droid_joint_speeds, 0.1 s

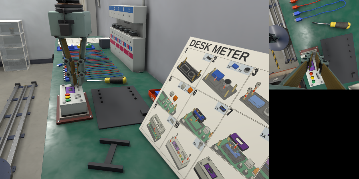R joints -27 38 113 0 29 -90, 659 317 79, 0 0 -100, 89 45 0, 15. Torso joints 146. Base. Camera 1214 -178 346, -48 79 -40, 85 52 1

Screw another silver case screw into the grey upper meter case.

[0.00, 0.00, 0.00, 0.01, 0.00, -1.56, 0.92, 0.000, 0.000, 0.000, 0.00]
